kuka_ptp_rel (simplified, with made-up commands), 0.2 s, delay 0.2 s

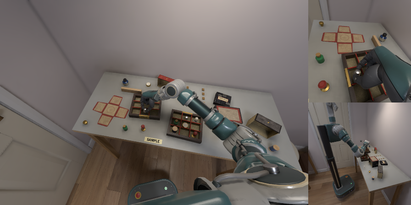R joints 24 34 -35 99 64 -61 3, 497 -44 61, -23 34 -91, 82 57 1, 6, tips 15 30 124, 16 59 125, 6 44 70, -10 41 62, -21 40 56. Torso joints 777. Base. Camera 123 -18 667, 55 -11 -83, -20 -98 0

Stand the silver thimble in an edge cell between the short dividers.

PTP_REL {A1 0.35, A2 -0.45, A3 -0.43, A4 -0.76, A5 -0.41, A6 -0.28, A7 0.07}
GRIP(0.0)
